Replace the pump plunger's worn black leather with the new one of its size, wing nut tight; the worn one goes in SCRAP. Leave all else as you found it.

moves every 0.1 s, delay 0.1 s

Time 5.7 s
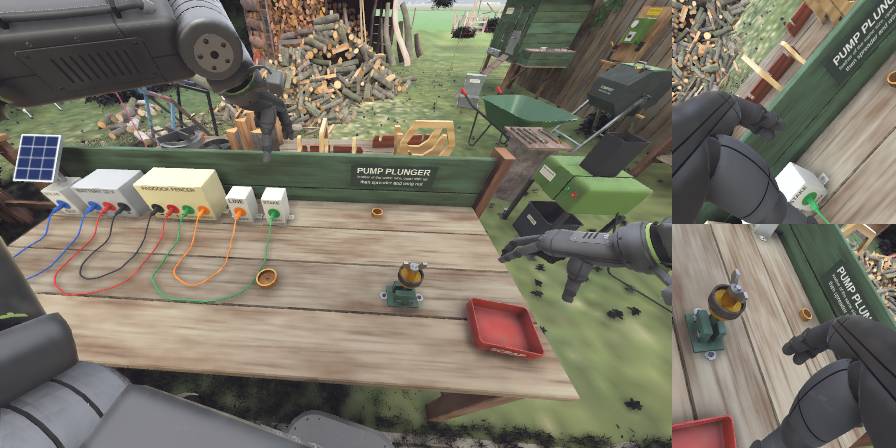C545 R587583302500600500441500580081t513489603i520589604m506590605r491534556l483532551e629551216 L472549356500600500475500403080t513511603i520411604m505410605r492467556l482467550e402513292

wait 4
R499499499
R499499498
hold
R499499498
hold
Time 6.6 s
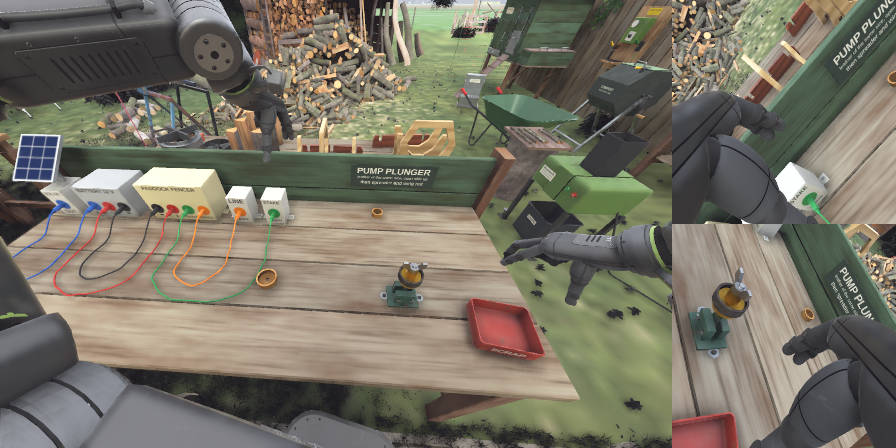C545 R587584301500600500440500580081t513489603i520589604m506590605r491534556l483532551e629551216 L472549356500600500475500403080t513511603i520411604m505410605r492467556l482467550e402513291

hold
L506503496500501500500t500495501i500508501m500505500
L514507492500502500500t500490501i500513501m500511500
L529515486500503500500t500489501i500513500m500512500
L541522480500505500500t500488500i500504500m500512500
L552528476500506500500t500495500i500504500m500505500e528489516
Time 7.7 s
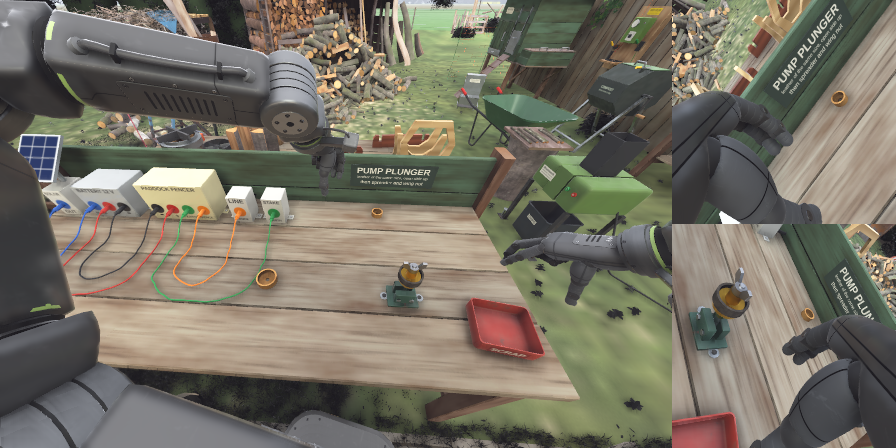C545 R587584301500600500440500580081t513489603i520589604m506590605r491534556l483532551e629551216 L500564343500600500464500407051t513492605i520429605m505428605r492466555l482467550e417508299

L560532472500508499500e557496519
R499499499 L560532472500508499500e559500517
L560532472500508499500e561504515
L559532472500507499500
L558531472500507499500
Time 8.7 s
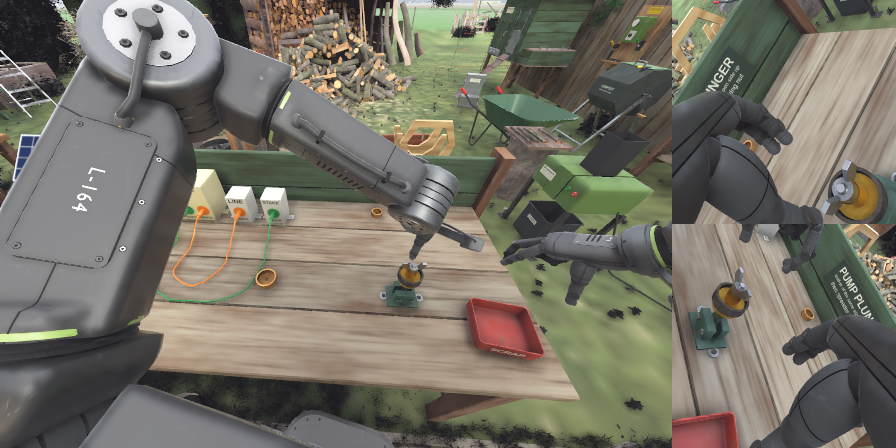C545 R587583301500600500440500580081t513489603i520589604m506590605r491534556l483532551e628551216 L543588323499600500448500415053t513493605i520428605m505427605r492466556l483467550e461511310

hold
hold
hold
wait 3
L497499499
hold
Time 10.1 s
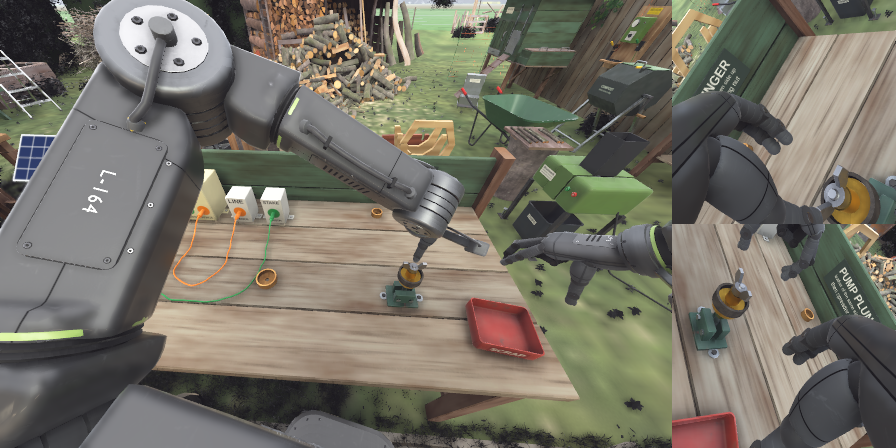C545 R587583301500600500440500580081t513489603i520589604m506590605r491534556l483532551e629551216 L545589324500600500448500415053t513493605i520428605m505427605r492466556l483467550e463512310

L504526532
L504531529e504533515
L502532520e503536515
L500527510
L498521503
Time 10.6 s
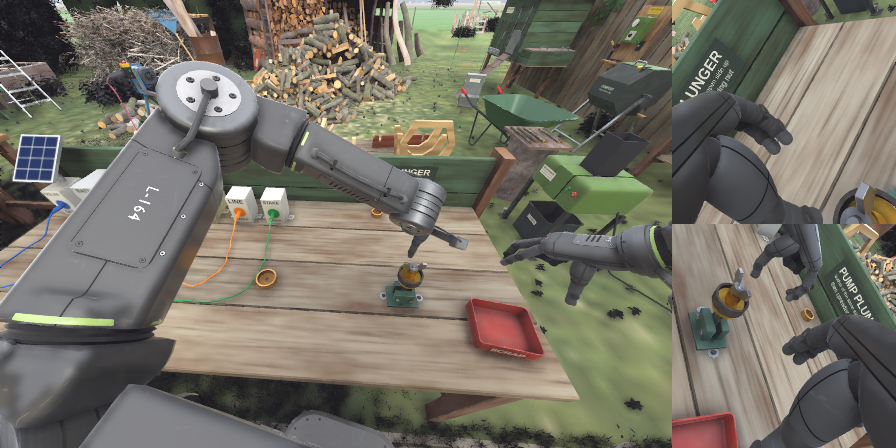C545 R587584301500600500440500580081t513489603i520589604m506590605r491534556l483532551e628551215 L546600334500600499448499415053t513493605i520428605m505427605r492466556l483467550e464524316

L494512497
L491506493
L490502490
L491500488
L494499487
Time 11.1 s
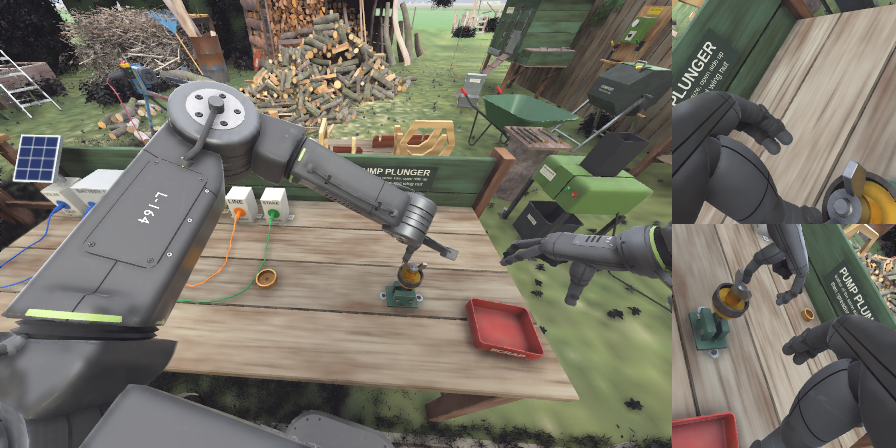C545 R587584301500600500440500580081t513489603i520589604m506590605r491534556l483532551e629551215 L544604332500600500448500415052t513493605i520428605m505427605r492466556l483467550e463529318

L496499486
L499499485t500503500
L502499484t500504500
L506499483
L511499484t501504500
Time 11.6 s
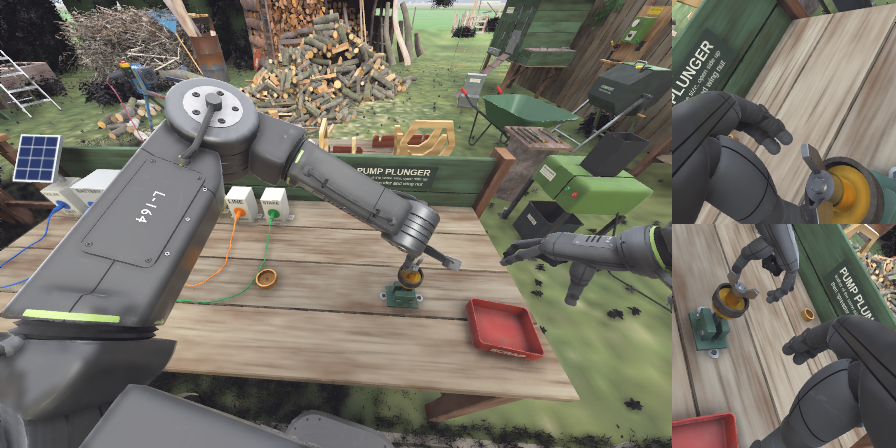C545 R587584301500600500440500580081t513489603i520589604m506590605r491534556l483532551e629551215 L544604327500600500448500415052t511492605i520428605m505427605r492466556l483467550e463528318

L518499487
L523499493t503503500e523502495
L525499502
L523499511t504500500
L516499521t505498500
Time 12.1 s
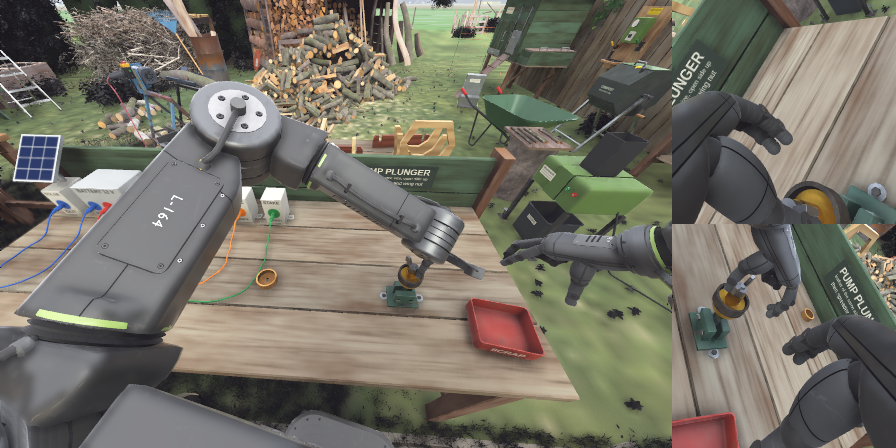C545 R587584301500600500440500580081t513489603i520589604m506590605r491534556l483532551e629551215 L552604324500600500448500415058t511498604i520428605m505427605r492466556l483467550e470529316

L508499527t504496500
L496499528t503494500
L486499526t501493500
L477499518t499493500e480496504
L471499510t497494500e476494504
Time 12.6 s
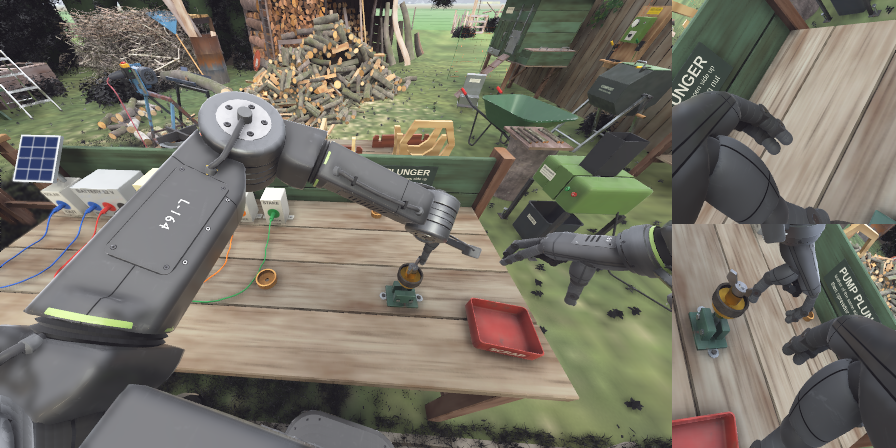C545 R587584301500600500440500580081t513489603i520589604m506590605r491534556l483532551e628551216 L553604334500600500448500415055t517496604i520428605m505427605r492466556l483467550e470531317

L469499497t496496500
L471499487t495498500
L478500478t494500500
L487501472t495502500
L500501470t496504500
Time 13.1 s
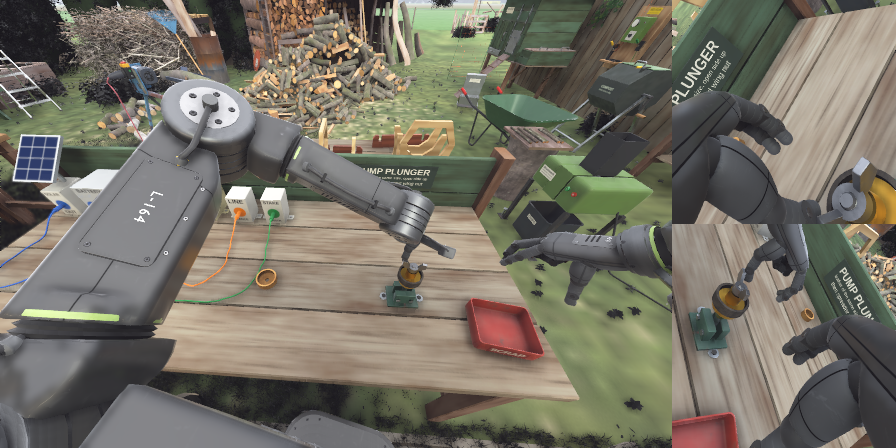C545 R587584301500600500440500580081t513489603i520589604m506590605r491534556l483532551e629551215 L543604332500600500448500415048t513489604i520428605m505427605r492466556l483467550e461529318

L511500471
L520499477t499505501e524499495
L526499486t501505501e528501494
L528499498t503504500
L527499509t505502500
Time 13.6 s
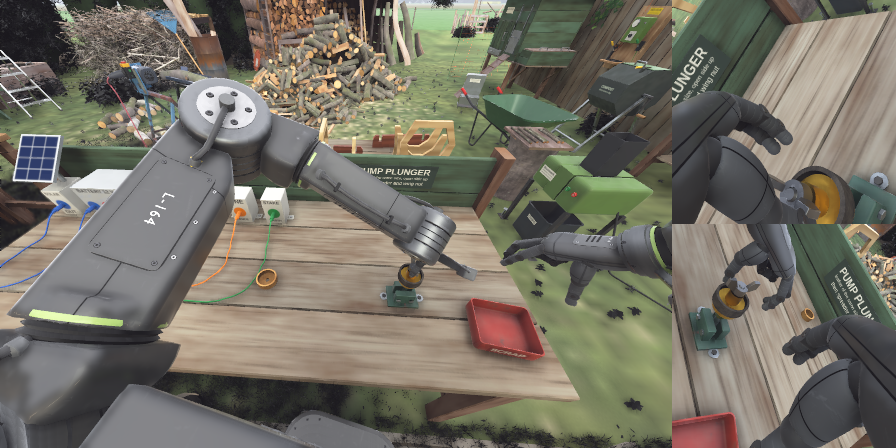C545 R587584301500600500440500580081t513489603i520589604m506590605r491534556l483532551e629551215 L549604323500600500448500415054t507495605i520428605m505427605r492466556l483467550e467528317

L520499519t506500500
L512499526t506498500
L500499529t505496500
L489499528t503494500
L479499522t500493501e481499505
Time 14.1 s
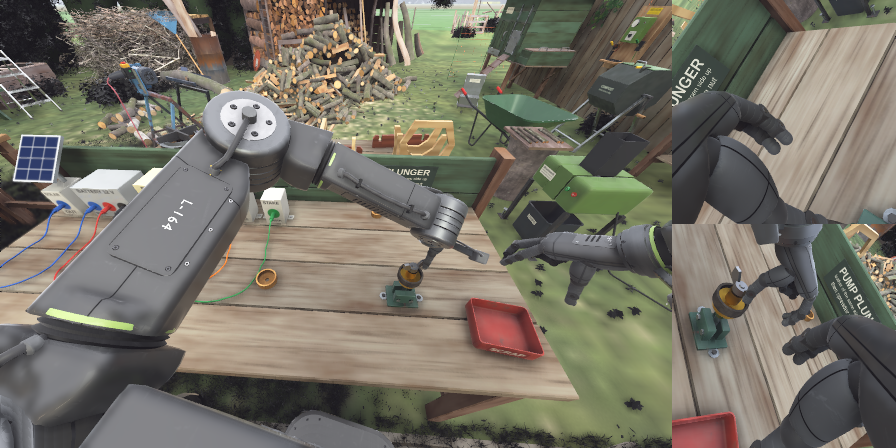C545 R587584301500600500440500580081t513489603i520589604m506590605r491534556l483532551e628551216 L555604332500600500448500415058t515499604i520428605m505427605r492466556l483467550e472531317

L472499514t498493501e476494504
L469499502
L470499491t496497500
L476499480t495499499
L484500473t494501499
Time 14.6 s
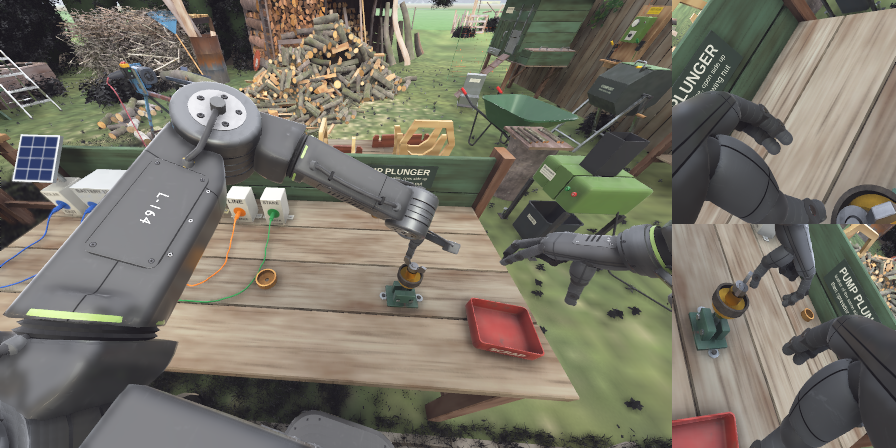C545 R587584301500600500440500580081t513489603i520589604m506590605r491534556l483532551e628551215 L545603334500600500448500415049t516490605i520428605m505427605r492466556l483467550e463529318

L495500470t495503499
L506500470t497505500
L517499476t499506500
L525499483t501506500e527501495
L528499495t502505500e528502494
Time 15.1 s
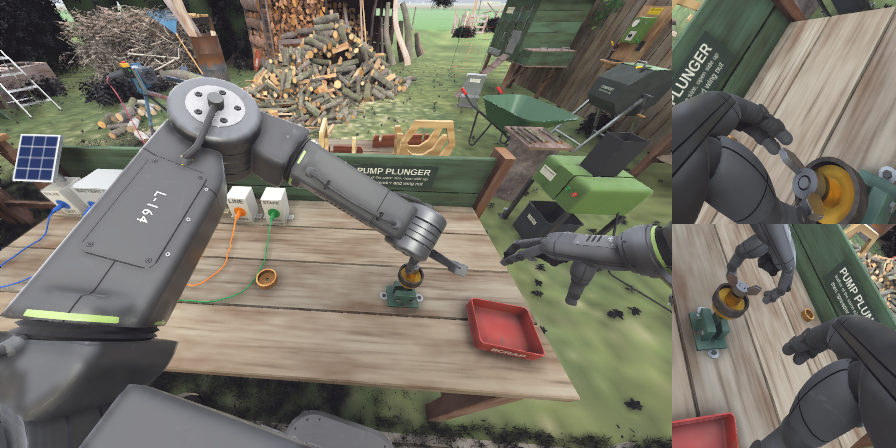C545 R587583301500600500440500580081t513489603i520589604m506590605r491534556l483532551e629551215 L546603324500600500448500415052t508492604i520428605m505427605r492466556l483467550e464528317

L528499505t504503500
L522499516t505501501
L515499524t506498501
L504499528t505496501
L494499529t504493500
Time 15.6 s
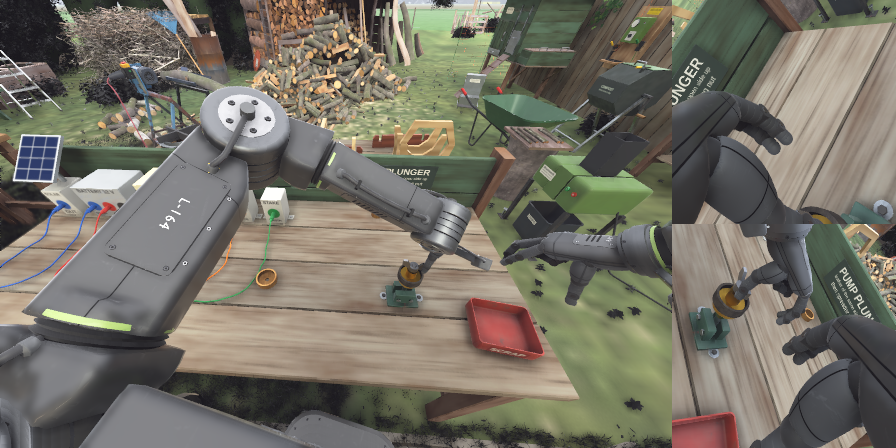C545 R587584301500600500440500580081t513489603i520589604m506590605r491534556l483532551e628551216 L555603328500600500448499415060t512500604i520428605m505427605r492466556l483467550e472530316

L482499524t502493500
L474499517t500493500
L470499505t497494500e475494504
L469499495e477491502
L474500484t495498500
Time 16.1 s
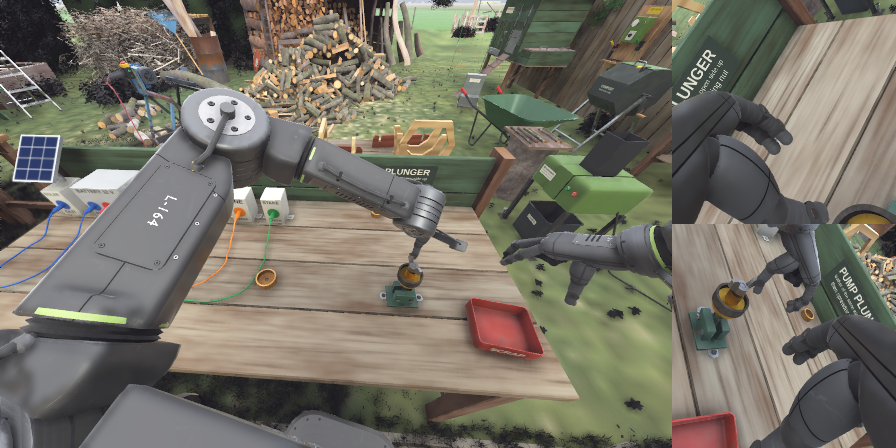C545 R587584301500600500440500580081t513489603i520589604m506590605r491534556l483532551e628551216 L548603336500600500448500415051t518492604i520428605m505427605r492466556l483467550e465531318

L481500477t494500500
L491500474t494502500
L500500474t496504500
L506500479t498505500
L509499485t500506500
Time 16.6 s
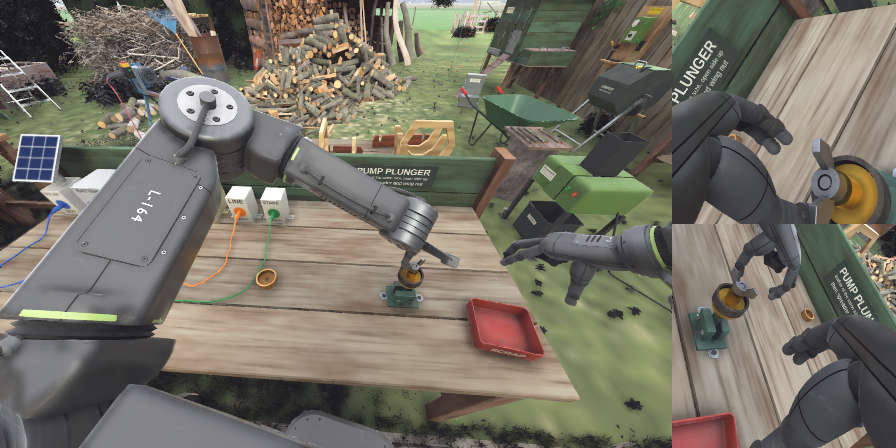C545 R587584301500600500440500580081t513489603i520589604m506590605r491534556l483532551e629551215 L543603327500600500448500415049t510490604i520428605m505427605r492466556l483467550e461528318

Lt502505500
Lt503505500
Lt504504500
Lt504503500
Lt504502500
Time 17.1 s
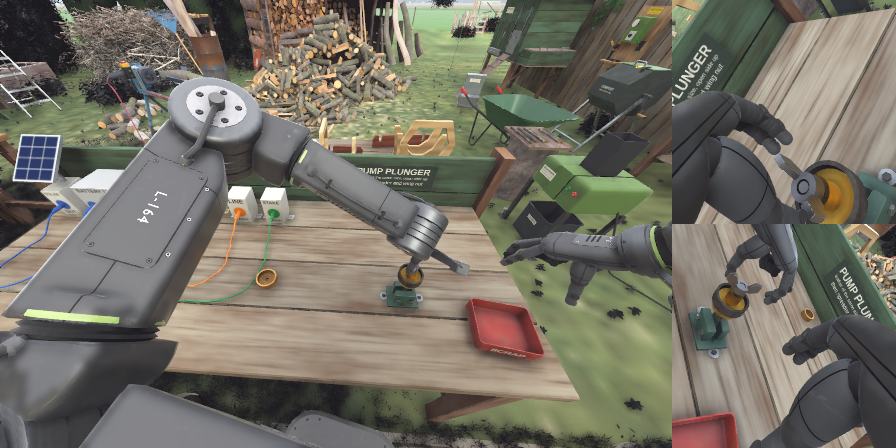C545 R587584301500600500440500580081t513489603i520589604m506590605r491534556l483532551e629551215 L545603325500600500448500415055t510495604i520428605m505427605r492466556l483467550e464528317

Lt504501500
Lt504501500
Lt504500500
L501500498t504500500
L505500495
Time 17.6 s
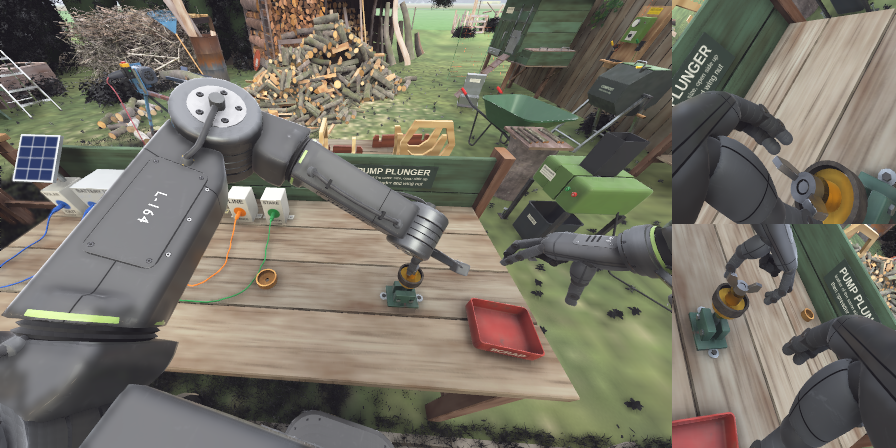C545 R587584301500600500440500580081t513489603i520589604m506590605r491534556l483532551e629551215 L545603325500600500448500415055t512495604i520428605m505427605r492466556l483467550e464528317

L510500493t504499501
L517499494
L521499499e522502495
L522499507
L519499515t503497500
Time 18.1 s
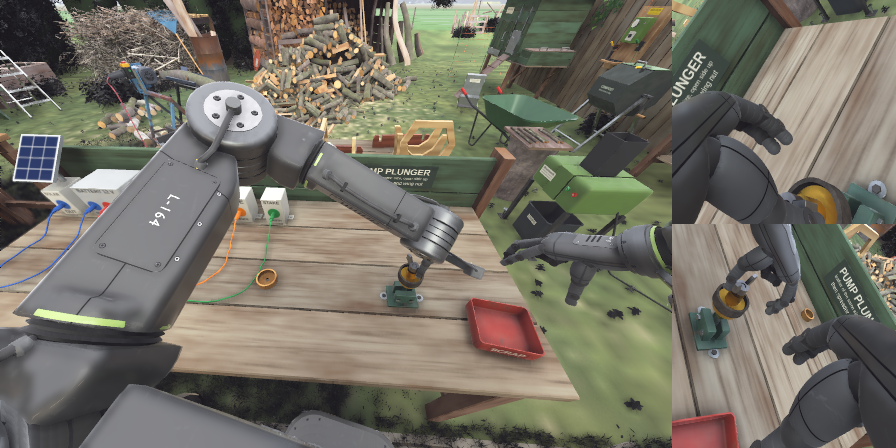C545 R587584301500600500440500580081t513489603i520589604m506590605r491534556l483532551e629551215 L551603324500600500448500415056t513497605i520428605m505427605r492466556l483467550e469529317

L512499521
L504499525t501495500
L495499525
L487499523t499495500
L479499517t498495499
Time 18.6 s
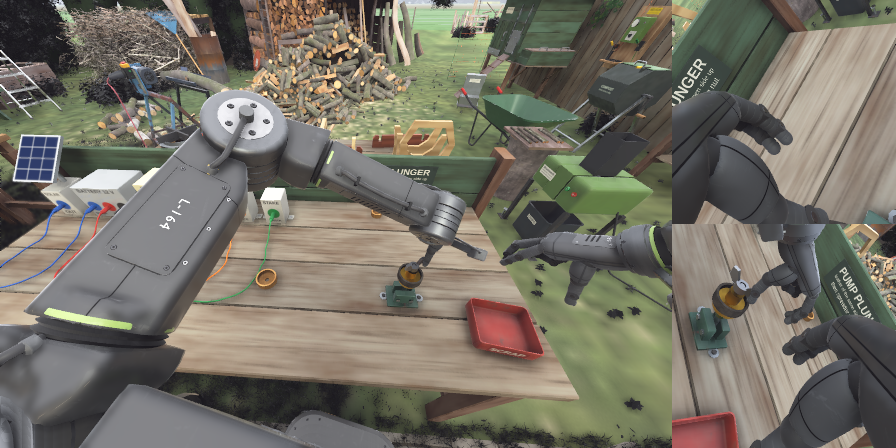C545 R587584301500600500440500580081t513489603i520589604m506590605r491534556l483532551e628551216 L554603332500600500448500415055t516495605i520428605m505427605r492466556l483467550e471531317

L474499510t497496499
L472499501t496497500e477494503
L473499493t495499500e480491501
L477500484t495500500
L484500477t495502500
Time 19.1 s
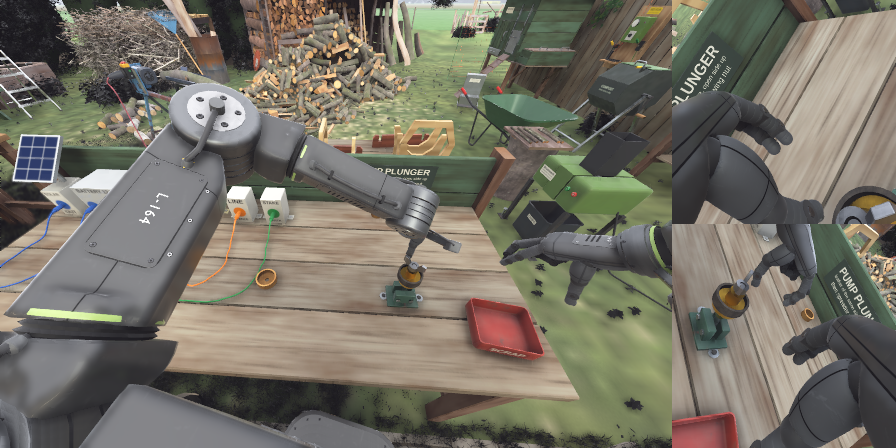C545 R587584301500600500440500580081t513489603i520589604m506590605r491534556l483532551e628551215 L545603335500600500448500415049t515489604i520428605m505427605r492466556l483467550e463530318

L492500473t496504500
L502500472t497505500
L511499476t501503500
L518499482
L521499490t502501500
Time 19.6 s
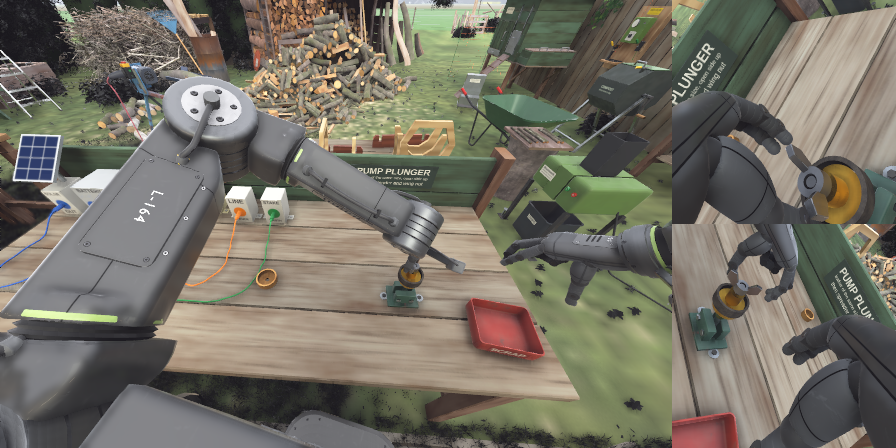C545 R587583301500600500440500580081t513489603i520589604m506590605r491534556l483532551e629551215 L545603325500600500448500415053t511494604i520428605m505427605r492466556l483467550e463528318

L520499497
L516499502t501500500
L510500503
L501500500
L492501496t500495500i500504500m500504500e497497500
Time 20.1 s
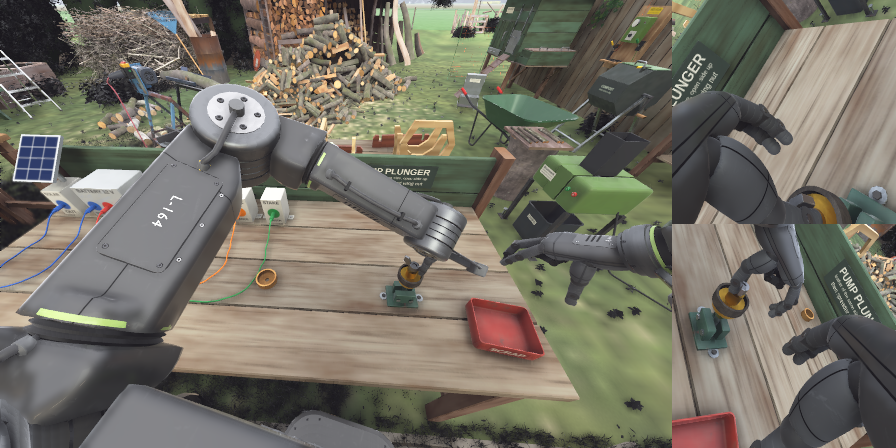C545 R587584301500600500440500580081t513489603i520589604m506590605r491534556l483532551e628551216 L551603324500600500448500415054t512494604i520428605m505427605r492466556l483467550e469529317

L484502493t500489500i500510500m500510500
L480502493t500496500i500501500m500502500
L480502495i500501500m500501500
L484502497t500497500i500504500m500504500
Li500505500m500505500
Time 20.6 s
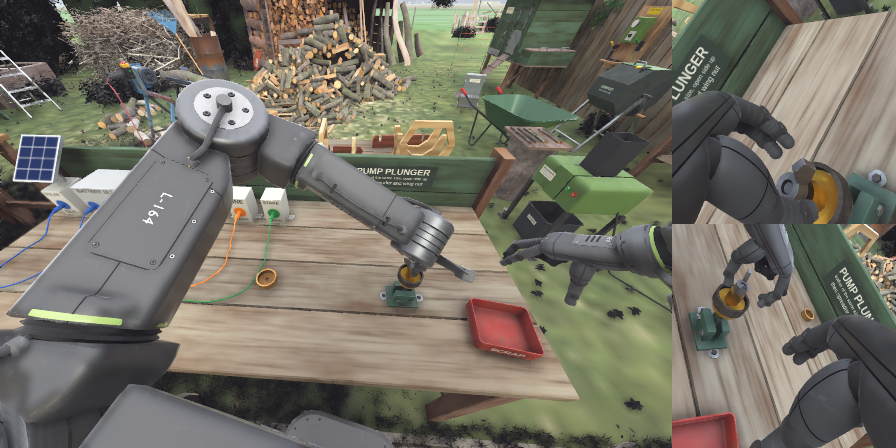C545 R587584301500600500440500580081t513489603i520589604m506590605r491534556l483532551e629551216 L546604322500600500448500415043t512488604i520433605m505432605r492466556l483467550e466528317

Lt500496500i500505500m500505500
L497500499t500497500
Lt501500500
Lt500496500i500505500m500505500
Lt500496500i500505500m500505500
Lt500495500i500505500m500505500
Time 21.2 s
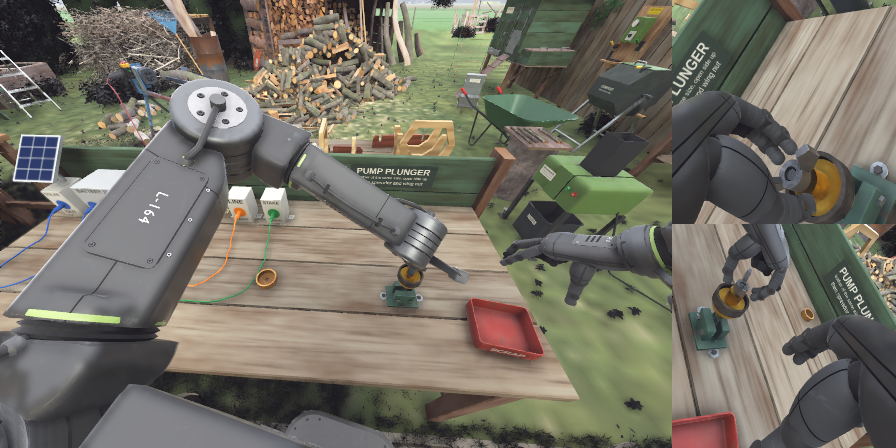C545 R587584301500600500440500580081t513489603i520589604m506590605r491534556l483532551e629551215 L544604322500600500448500415031t513483605i520440605m505439605r492466556l483467550e464528318

Lt500496500i500506500m500505500
Lt500496500i500505500m500505500
Lt500495500i500506500m500505500
Lt500495500i500506500m500506500
Lt500501500i500501500m500506500
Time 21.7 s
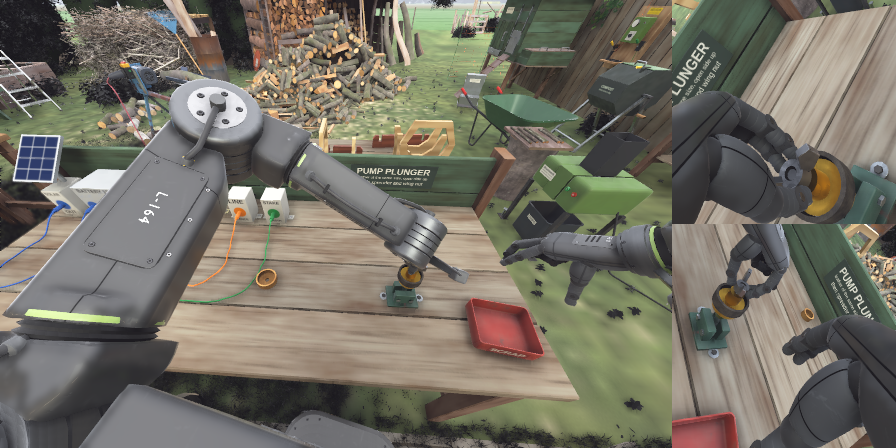C545 R587584301500600500440500580081t513489603i520589604m506590605r491534556l483532551e629551215 L544604322500600500448500415017t513477605i520448606m505448605r492466556l483467550e464528318

Lt500496499i500503499m500501499
Lt501490497i499504498m500502498r500500498l500500499
Lt501487497i499505498m500503498l500500498
L499498499r500500497
L499496499t501490497i499506498l500500498
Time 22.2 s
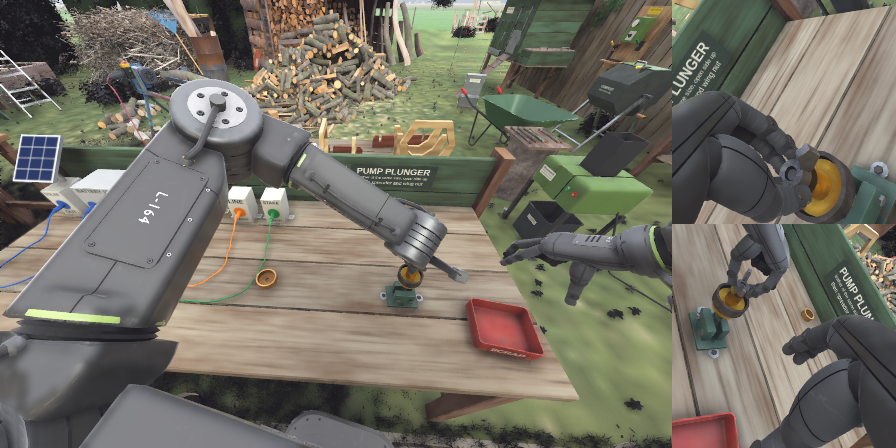C545 R587584301500600500440500580081t513489603i520589604m506590605r491534556l483532551e629551215 L544604322500600500448500415014t513476605i520449606m506449605r492466554l483467549e464528318

L499493499m499505498r500500498l500500498
L499489499r500500498
L499486499t501490498r500500498l500500498
L499485499
L499487500m500504498r500500498l500499498
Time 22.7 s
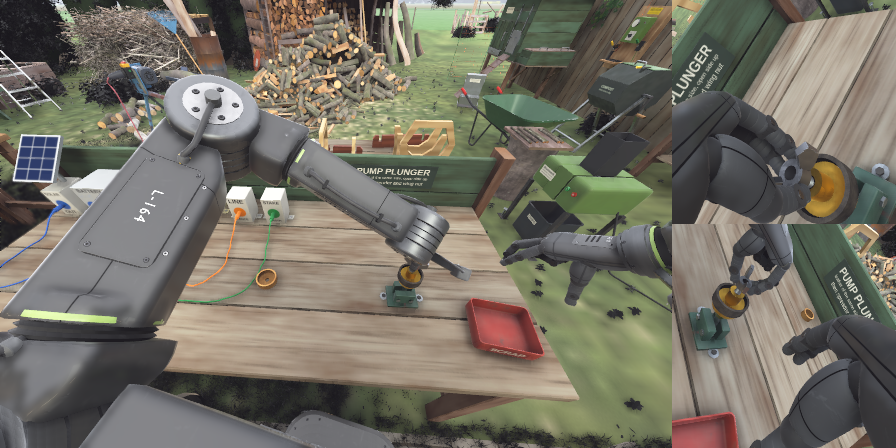C545 R587584301500600500440500580081t513489603i520589604m506590605r491534556l483532551e629551215 L544602322500600500448500415014t513476604i520449605m505450605r492466551l482467546e463527317

hold
Lr500500498l500499498
L499498499
hold
Lr500499499l500499499
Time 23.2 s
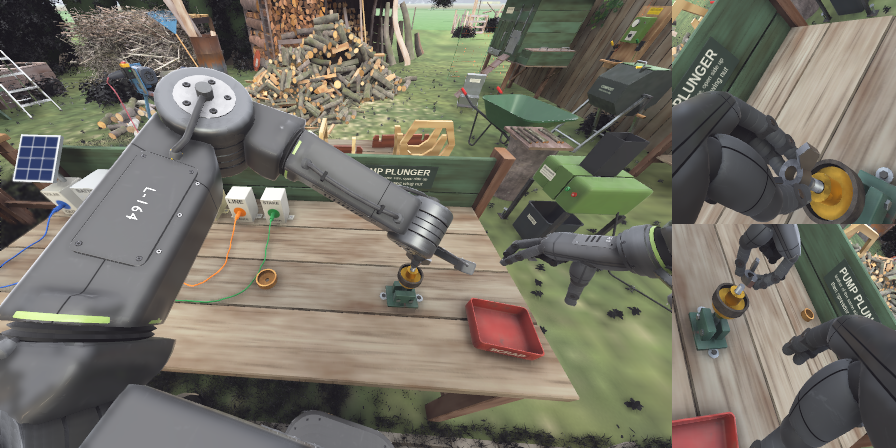C545 R587584301500600500440500580081t513489603i520589604m506590605r491534556l483532551e629551215 L544598322500600500448500415014t513476605i520449605m505450605r492466548l482466543e462526317

Rt500502500i500496501m500498500l500501499 L498499499
Rt500507501i500490501m500493500 L497497501500501500500
Rt500512501i500486501m500488500 L496493504500502500500
Rt500515501i500488500m500488500 L490489514500505500500r499499499e485494500
Rt500513500i500489500m500488500 L483486526500508500500e473494501
R493501502t500512500i500489500m500488500 L474485540500511500500e461497502
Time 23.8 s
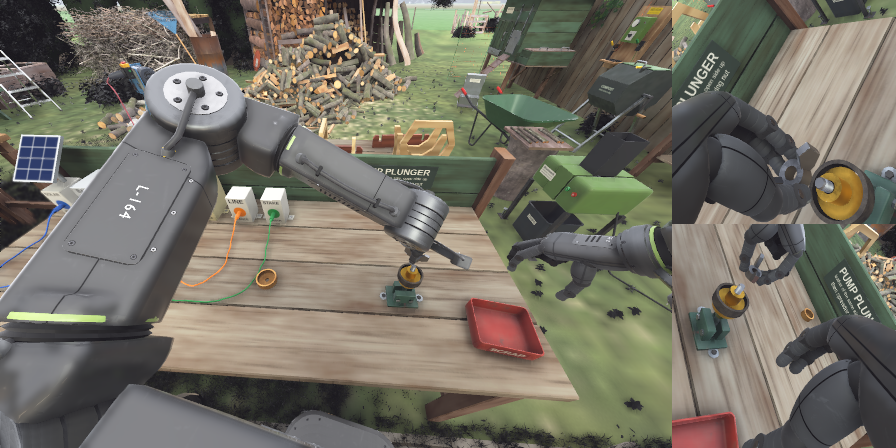C545 R587584301500600500440500580059t513504605i520573606m505577605r491534556l482533550e628551216 L543596325500600500445500416014t513476605i520449605m505450605r492465547l482465543e461525317

R485503506t500506500i500496500m500488500 L468486550500514500500e454504503
R472506513500501500500t500505500i500495500m500495500 L464487557500516500500e453507502
R460509519500502500500t500504500m500496500 L463488559500517499500e456510501
R450512524500503500500 L463489558501517499500
R444514526501504500500i500498500m500498500 L465490555501517499500
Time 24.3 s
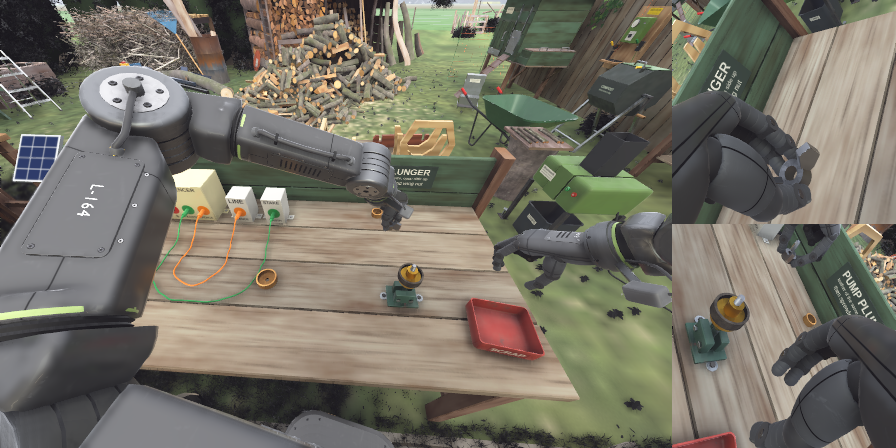C545 R578586306500600499441500581037t513514605i520564606m505564605r491534556l482533550e629551222 L531591345500600499429499429014t513476605i520449605m505450605r491464547l482465543e444525318

R441515527501504500500t500510499i500494499m500494499r500500498l500500498 L471491546501514500500
R439515528501504500500t500501500i500499500m500499500r501500500l500500499 L478493534501511500500
R441515527501504500500i500501500m500501500 L486495520
R444513526501504500500r500500501l500500501e476504560
R454511521e477503549 Lt501491498m500503499
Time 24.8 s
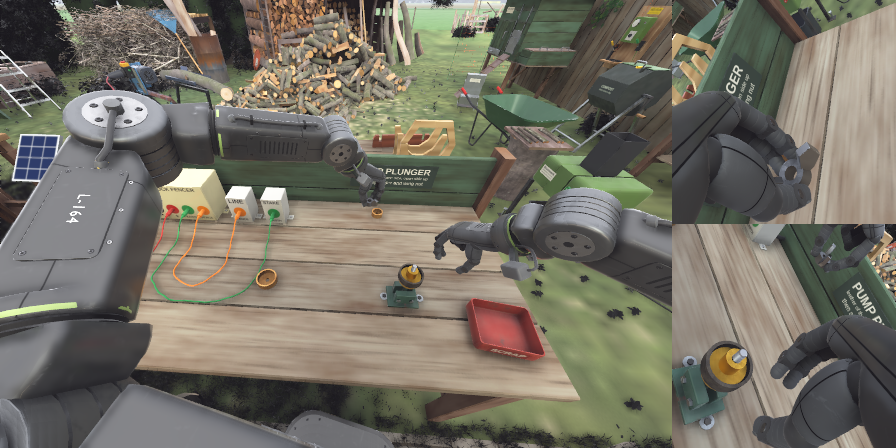C545 R555592317500600499446501584032t513517604i520562605m505562605r492534555l482533549e625554245 L521588361500600500419500442014t513476605i520449605m505450605r491464547l482465543e434531318

R466508515501502500500
R480505508 Lr500500501l500500501
R490502503
hold
hold
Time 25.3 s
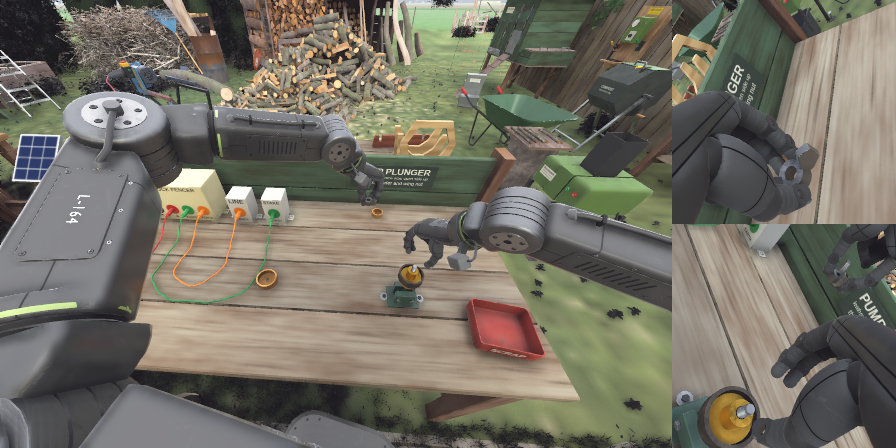C545 R544595322500600500448500585034t513516605i520562605m505563605r492534556l482533550e618555258 L521589361500600500419500442014t513476605i520449605m505450605r491464548l481465543e434531318

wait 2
Lt501490497
L500500499
hold
Lt501490497r500499499l501500499
hold
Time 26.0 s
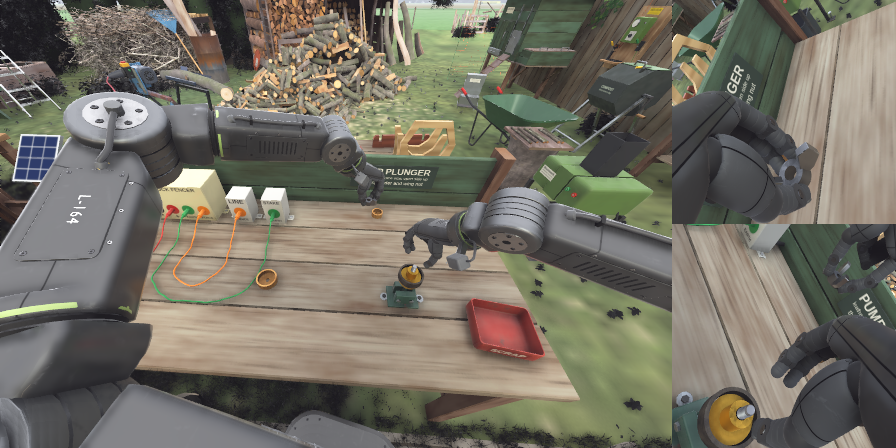C545 R544595322500600500448500585034t513516605i520562605m505563605r492534556l482533550e618555259 L521589361500600500419500442014t513476604i520449605m505450605r491464548l481465544e434531318

hold
R499509499
R499519499
R499530499
R500534500t500504500i500497500m500497500
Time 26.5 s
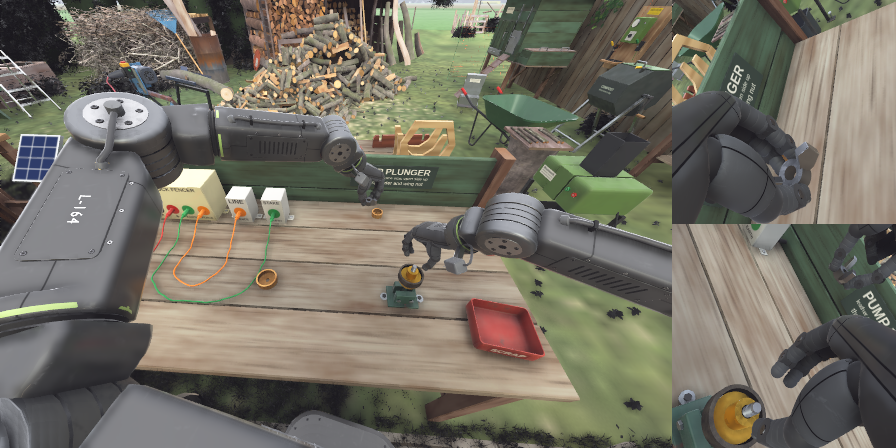C545 R544599322500600500448500585034t513516605i520562605m505563605r492534556l482533550e618556259 L521589361500600500419500442014t513476604i520449605m505450605r491464547l482465543e434531318

R500531499i500498500m500498500
R500523499t500509498i500496499m500496499r500500498l500500498
R499513499t500501500i500499500m500499500r500499500l501500500
Rm500499500r500500501
Rr500500501l500500501
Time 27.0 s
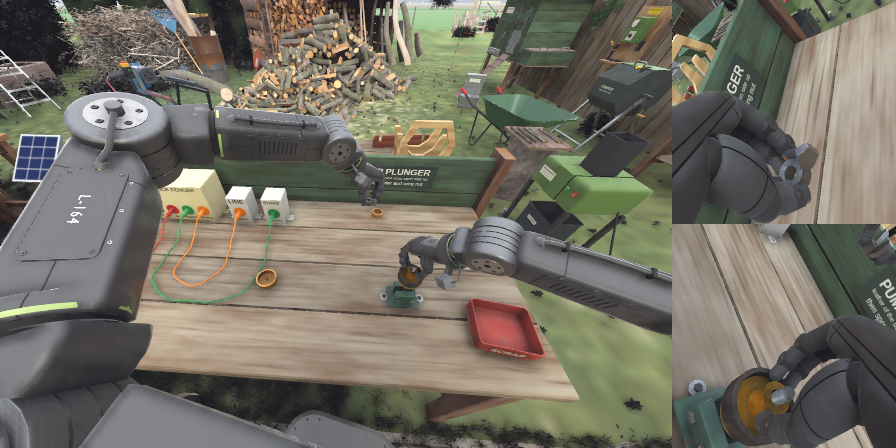C545 R544609322500600500448500585026t513521604i520559605m505559605r492533555l482533550e618562258 L521589361500600500419500442014t513476604i520449605m505450605r491464547l482465543e434531318

Rt500501500i500498500m500498500
Rt500505500i500495500m500496500
Ri500495500m500496500 L500499498
Rt500499500i500495500m500495500
Rt500499500i500495500m500495500
Ri500495500m500495500
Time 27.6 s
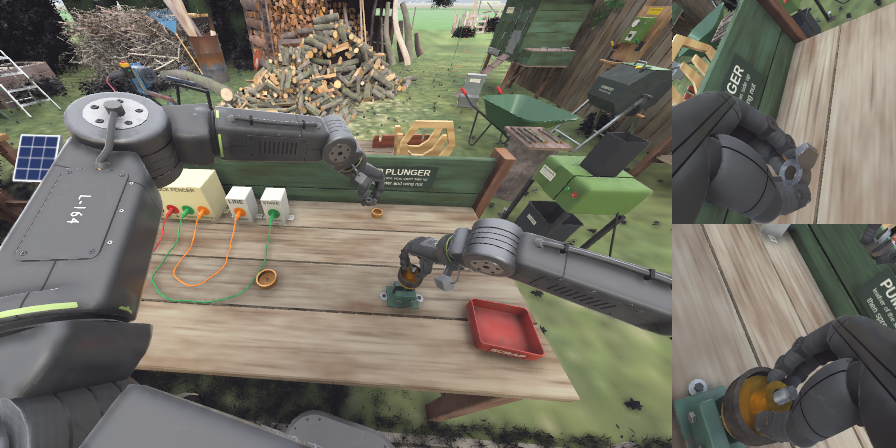C545 R544609322500600500448500585021t513521605i520554605m505555605r492534556l482533550e618562258 L521589361500600500419500442014t513476604i520449605m505450605r491464547l482465543e434531318

Ri500500499m500495500
Rt500505499i500498499m500500499
Rt501511498i500497499m500499499r500500498l500500499
Rt501512497i499495499m500498498l501500498
R500498499t501510498m500496499r500500497
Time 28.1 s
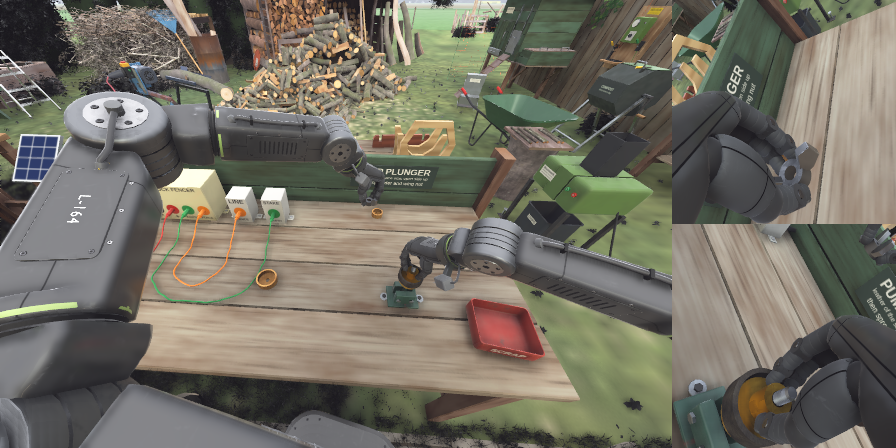C545 R544609322500600500448500585018t513521605i520552605m506552605r492534555l482533550e618562258 L521589361500600500419500442014t513476604i520449605m505450605r491464547l482465543e434531318

R499493499i499494498m499495498l501501498
R499486499r500500498l501500498
R499475499t501510497r500500498l500500498
R500468499r500500498l500500498e501481502
R500467499r500500498l500500498e499482503
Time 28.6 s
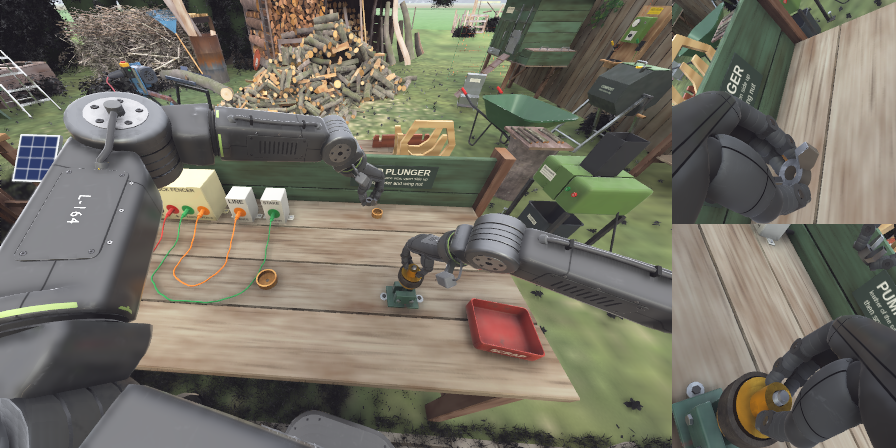C545 R544606322500600500448500585017t513522605i520551605m505552605r492534552l483533547e618560258 L521589361500600500419500442014t513476604i520449605m505450605r491464547l482465543e434531318

R500472499t501512497i499494498m500495498r500500498
R499482499i499493498m500494498r500500498l500501498
R499491499r500501498
hold
Rl500501499
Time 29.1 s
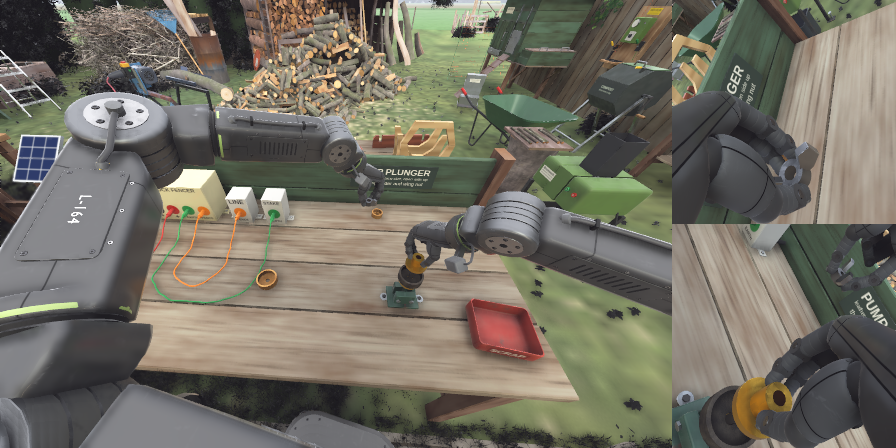C545 R544597322500600500448500585016t513522604i521551605m505552605r492534549l482534544e618556259 L521589361500600500419500442014t513476604i520449605m505450605r491464547l482465543e434532318

hold
Rr499501499
R503498497
R510496494
R520497489
R531502484500500501500
R536516481501500501500
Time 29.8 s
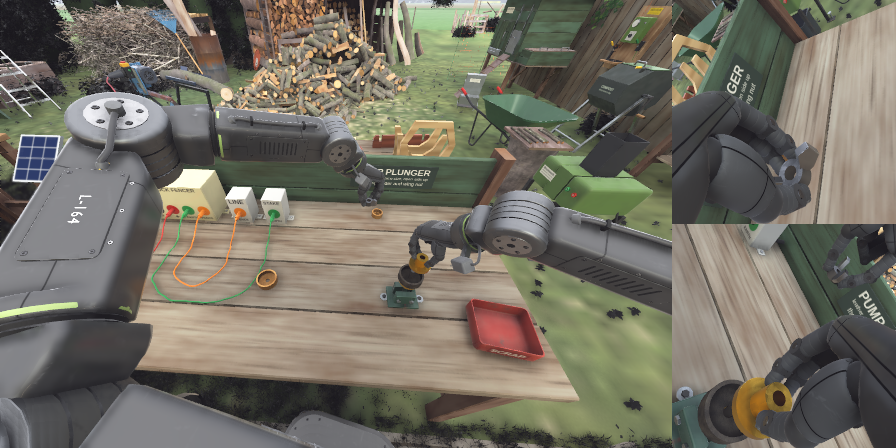C545 R547596321500600500448500585016t513522604i521550605m505552605r491535547l482535543e620555256 L521589361500600500419500442014t513476604i520449605m505450605r491464547l482465543e434531318

R536533482
R532549483
R528559485
R526564486500500500500
R525565486
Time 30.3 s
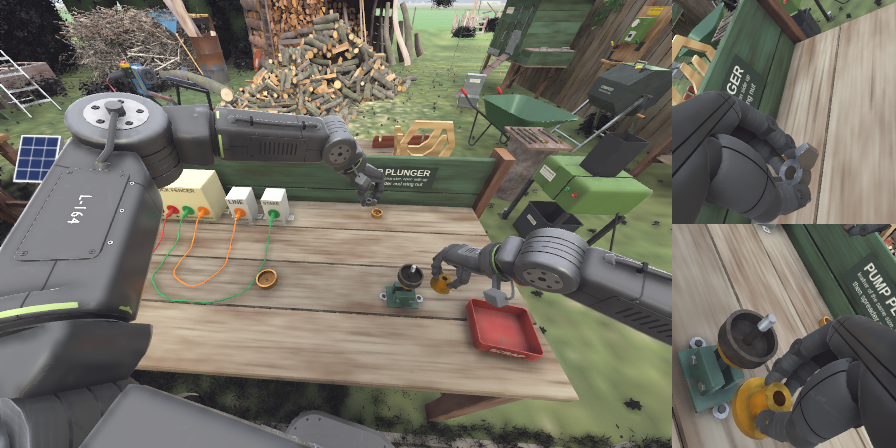C545 R560609315499600501448498585016t513522604i521550605m505552605r491535547l482535543e625560241 L521589361500600500419500442014t513476604i520449605m505450605r491464547l482465543e434532318

R522559488501500500500e502515484 L499499499m500504498
R517549490e500511492
R510536493
R505523496
R501513498t500506499i499496499m500497499
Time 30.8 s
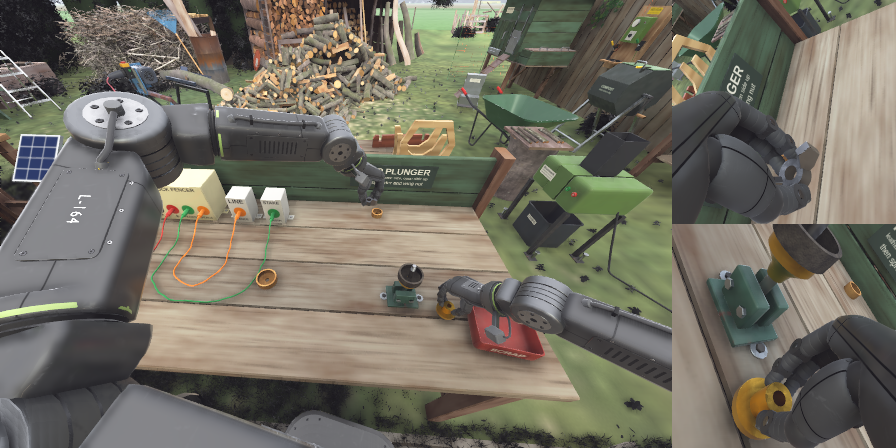C545 R569632311498600502448498585016t513522604i521550605m505552605r491535547l482535543e626566234 L521588361500600500419500442014t513476604i520449605m505450605r491464547l482465543e434531318

Rt500501500i500499500m500499500
Rt500499500i500501500m500501500
Rt500499500i500502500m500502500
Rt500498500i500503500m500503500
Rt500498500i500503500m500503500
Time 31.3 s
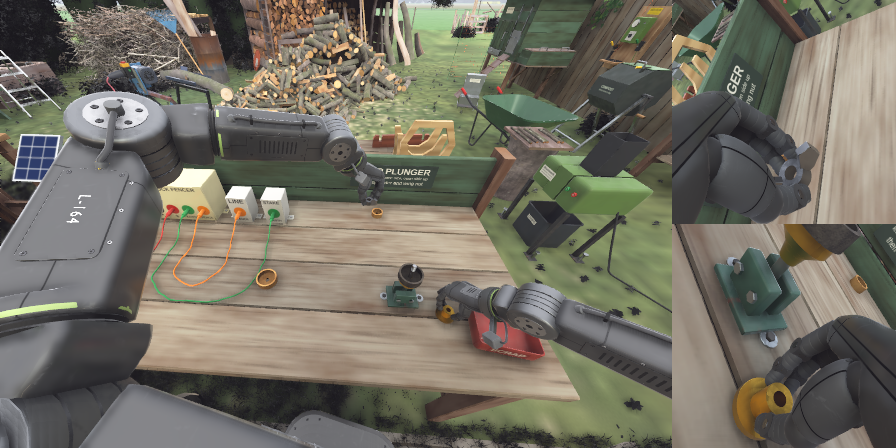C545 R569635310499600502448498585020t512520605i521552605m505553605r491535547l482535543e626567235 L521588361500600500419500442014t513476604i520449605m505450605r491464547l482465543e434531318

Rt500494500i500509500m500508500r500499503l500500501
Rt500497500l500498505
Rt500499500i499506500r501498504l500499503
Rr500500505
Rl500500501
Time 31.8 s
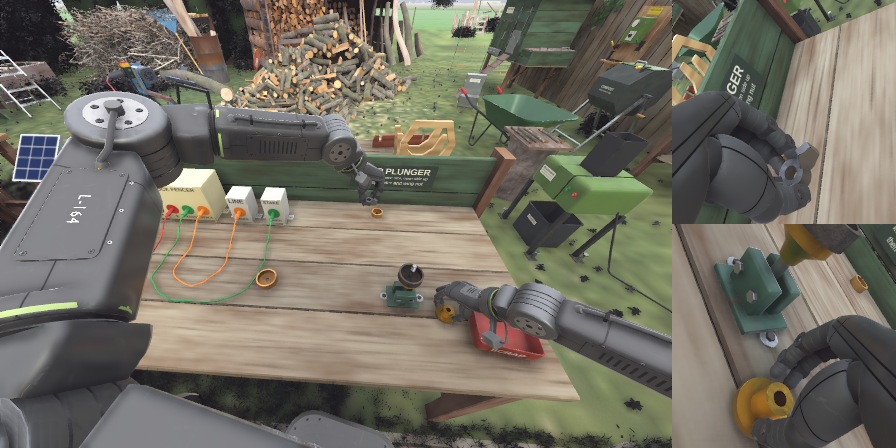C545 R569635310499600502448498585033t512516605i520561605m505561605r492533551l482533546e626567235 L521588361500600500419500442014t513476604i520449605m505450605r491464547l482465543e434531318

hold
Rr500500502l500500501
Rl501500501
Rl501500501
Rl500500501
R500498499l500500501
R499494499l500500501
R498486500t500498500i500503500m500503500
R495472501t500492500i500508500m500508500
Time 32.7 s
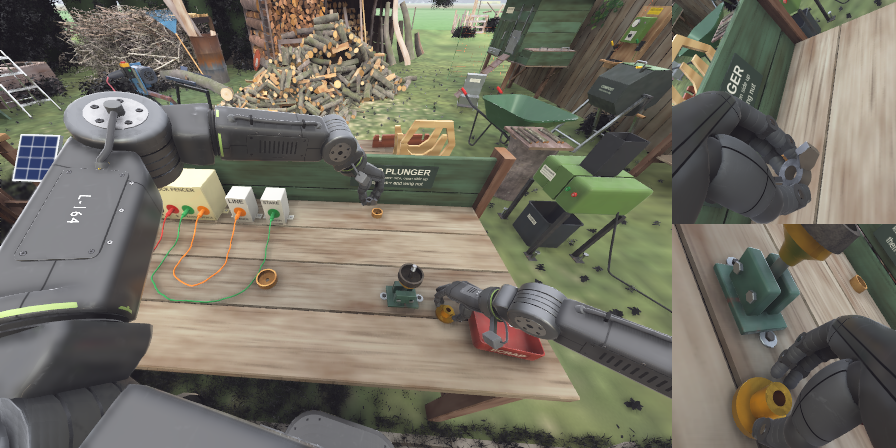C545 R569635310499600502448498585033t512516605i520562605m505562605r492534556l482533549e626567234 L521588361500600500419500442014t513476604i520449605m505450605r491464547l482465543e434531318

R490458503t500487500i500513500m500513500l500500501
R485445506t500485500i500514500m500514500
R479438508
R475436510499500500500
R470440512
